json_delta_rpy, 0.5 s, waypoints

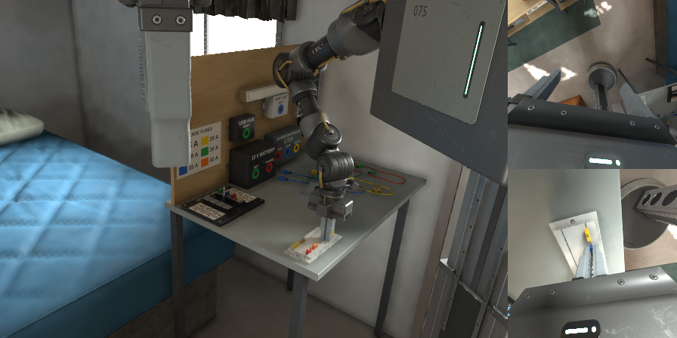R 93 -368 827, 0 0 -100, -59 81 0, 4. L 564 290 1370, 0 0 -100, 0 -100 0, 110. Base. Camera 581 582 1453, -25 -89 -38, -97 25 5

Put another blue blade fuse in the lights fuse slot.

{"right": {"position": {"x": 7.0, "y": -6.5, "z": 31.1}, "rotation": {"roll": 0.1, "pitch": 0.0, "yaw": -0.3}, "grip": 0.00}, "left": {"position": {"x": 0.0, "y": 0.4, "z": -0.1}}}
